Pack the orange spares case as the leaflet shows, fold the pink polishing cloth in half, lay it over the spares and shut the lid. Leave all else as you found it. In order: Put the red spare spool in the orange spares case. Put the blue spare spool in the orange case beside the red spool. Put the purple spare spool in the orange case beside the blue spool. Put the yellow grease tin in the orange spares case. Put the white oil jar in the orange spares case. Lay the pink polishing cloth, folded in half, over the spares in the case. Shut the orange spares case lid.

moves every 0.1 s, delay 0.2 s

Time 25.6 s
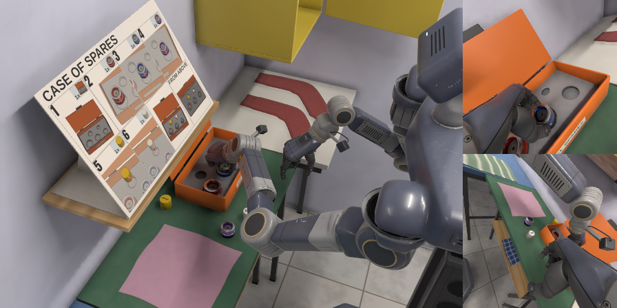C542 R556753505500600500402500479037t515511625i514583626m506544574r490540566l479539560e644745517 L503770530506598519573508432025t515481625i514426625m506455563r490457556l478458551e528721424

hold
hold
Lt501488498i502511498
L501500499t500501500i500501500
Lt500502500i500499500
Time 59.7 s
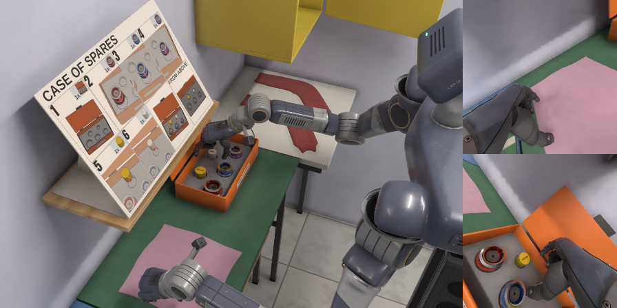C542 R492758529485598508401485499048t515503624i516590625m507543573r490541563l478540556e601734535 L465772418510598518591498458049t515497625i515410625m506457574r490460566l479461560e546735353

R495499447492509498500r500500501e479502483
R495503447492509498500r500499501e479502482
R496507448492510498500l501500501e479502480
R496511448493510498500e480502478
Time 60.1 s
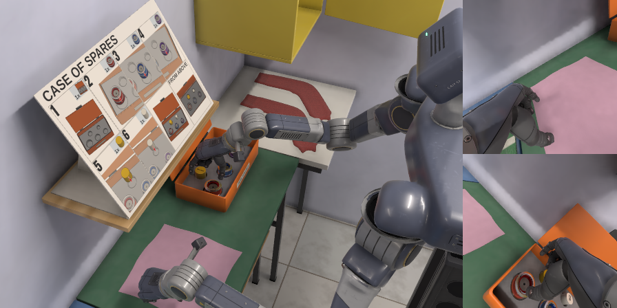C542 R489757503489599498402490516048t515504624i516590625m507543574r490541565l478540559e589735527 L465772418510598518591498458049t515497625i515410625m506457574r490460566l479461560e546735353

R496515449493509498500l501499501e482502477
R497518451493509498500e483502476
R498520453493509498500e485501476
R498521456493508498500
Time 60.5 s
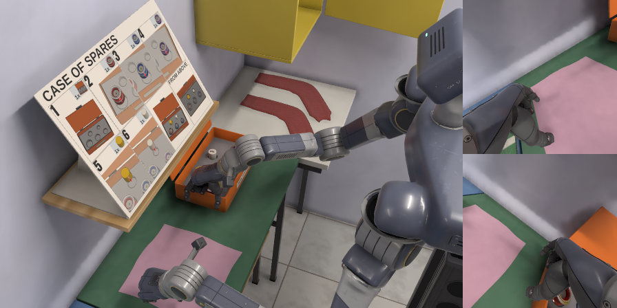C542 R487763483492599490404495529048t515504624i516590625m507543574r490540566l479539560e583736519 L465772418510598518591498458049t515497625i515410625m506457574r490460566l479461560e546735353

R498517465494506498500
R499512475496504499500
R500506486498503500500
R501503494
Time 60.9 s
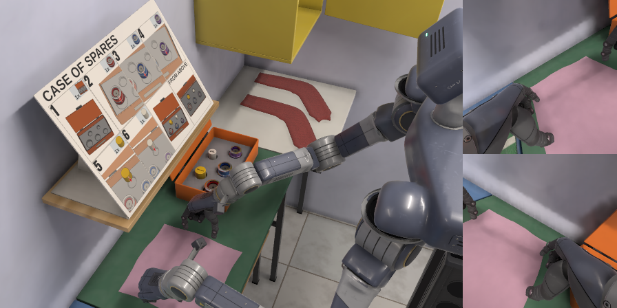C542 R485772464493598482408501540048t515504624i516590625m507543574r490540566l479539560e577737508 L465772418510598518591498458049t515497625i515410625m506457574r490460566l479461560e546735353

R501500499499500500500
hold
hold
hold
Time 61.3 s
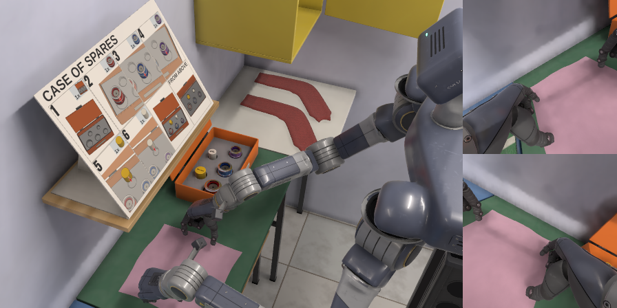C542 R485773462494598480409502541048t515504624i516590625m507543574r490540566l479539560e576737507 L465772418510598518591498458049t515497625i515410625m506457574r490460566l479461560e546735353

hold
hold
R501499501
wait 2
R501505501 L502505501e500500499
R501512501500500501500 L502512501501500500500e502502500
R501515501 L501514500
R501513501 L501513500
